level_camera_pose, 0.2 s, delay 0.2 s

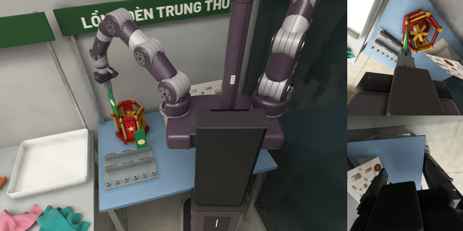R 482 761 922, 0 100 0, 34 0 -94, 94. L -382 765 1019, 0 100 0, 73 0 68, 3. Base. Camera 1140, -3 69 72, 100 5 0
R621690480500600500534500406094 L405691505500600500573500568003 B500500500

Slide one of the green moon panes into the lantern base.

L405693504500600499573500568000
